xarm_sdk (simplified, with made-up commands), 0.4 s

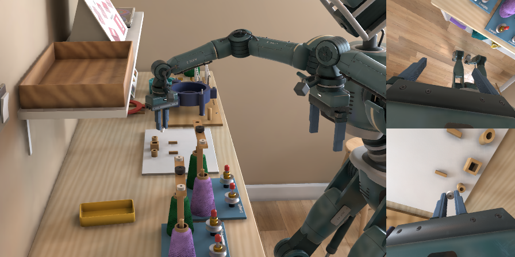R 534 -484 68, 1 0 -100, 93 37 1, 18. L 307 286 301, 0 0 -100, 0 -100 0, 110. Base. Camera 964 1445 830, -25 -90 -36, -96 27 0
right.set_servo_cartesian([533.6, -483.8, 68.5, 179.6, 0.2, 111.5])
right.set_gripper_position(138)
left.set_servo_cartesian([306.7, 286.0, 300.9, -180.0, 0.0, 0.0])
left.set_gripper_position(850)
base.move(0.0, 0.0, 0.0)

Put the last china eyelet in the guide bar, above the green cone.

right.set_servo_cartesian([528.4, -398.1, 117.7, 179.9, 0.3, 113.2])
right.set_gripper_position(74)
left.set_servo_cartesian([306.7, 286.1, 300.9, -180.0, 0.0, 0.0])
base.move(0.1, 0.1, 0.0)
